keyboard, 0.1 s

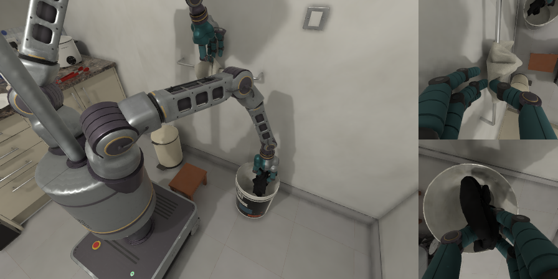R 338 1095 773, 11 99 5, 95 -9 -31, 0, tips 0 -9 229, 37 -6 229, 0 19 238, -37 -6 229. L 0 420 1146, 22 90 39, -44 44 -78, 0, tips 0 17 227, 37 -33 234, 0 -9 236, -37 -33 235. Camera 1507, -2 69 72, 100 4 0

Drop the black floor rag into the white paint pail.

R> f5 L> d1 f8 k1
